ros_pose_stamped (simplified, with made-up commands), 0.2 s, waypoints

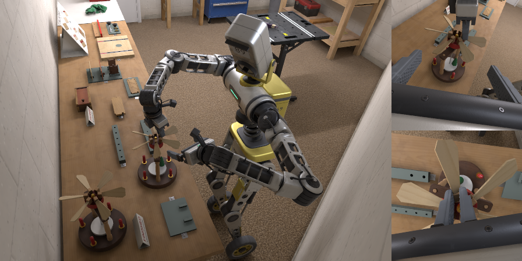R 447 30 246, -21 -8 -97, -36 93 0, 11. L 404 217 337, 32 -82 -47, -93 -36 0, 110. Base. Camera 636 944 1101, -26 -70 -67, -95 31 5
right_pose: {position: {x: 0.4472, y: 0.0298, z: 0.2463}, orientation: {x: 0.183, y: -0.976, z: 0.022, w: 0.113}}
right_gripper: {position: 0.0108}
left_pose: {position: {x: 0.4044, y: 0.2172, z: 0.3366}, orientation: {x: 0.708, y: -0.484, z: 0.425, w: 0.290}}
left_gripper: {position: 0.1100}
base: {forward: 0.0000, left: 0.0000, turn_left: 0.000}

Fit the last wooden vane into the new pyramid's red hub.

right_pose: {position: {x: 0.4472, y: 0.0297, z: 0.2465}, orientation: {x: 0.183, y: -0.976, z: 0.022, w: 0.113}}
right_gripper: {position: 0.0158}
left_pose: {position: {x: 0.4042, y: 0.2173, z: 0.3364}, orientation: {x: 0.708, y: -0.484, z: 0.425, w: 0.290}}
left_gripper: {position: 0.1090}
